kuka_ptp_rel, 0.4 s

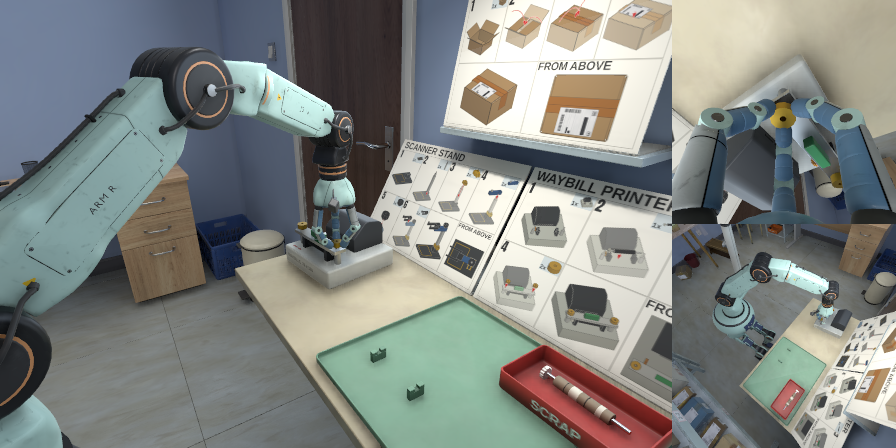R joints -13 37 67 -3 67 -94, 578 137 108, 0 -1 -100, -32 95 -1, 19, tips 0 -18 147, 15 8 147, -16 9 146. Torso joints 191. Base. Camera 32 -499 488, 60 70 -37, 75 -67 -5

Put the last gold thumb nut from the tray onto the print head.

PTP_REL {A1 -0.04, A2 0.31, A3 -0.57, A4 0.04, A5 0.39, A6 47.91}
GRIP(5.0)
